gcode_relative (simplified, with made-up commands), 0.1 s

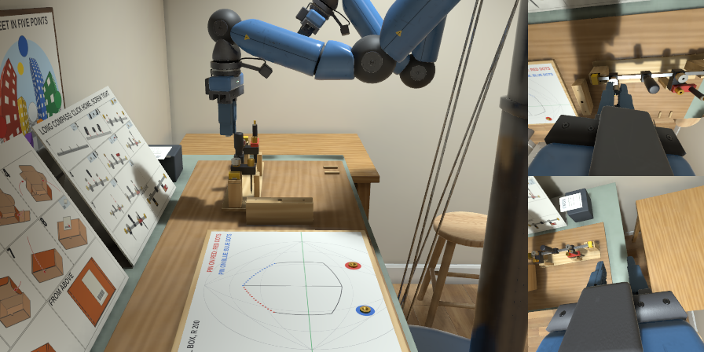R 459 -257 320, 59 0 -80, 0 -100 0, 40. L 611 115 183, 0 0 -100, -26 -97 -1, 12. Base. Camera 495 1310 475, 3 -95 -32, -100 -3 -1

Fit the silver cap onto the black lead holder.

T2 G91 G1 X-6.4 Y-25.0 Z6.7 A0.0 B0.0 C0.0 S0.0
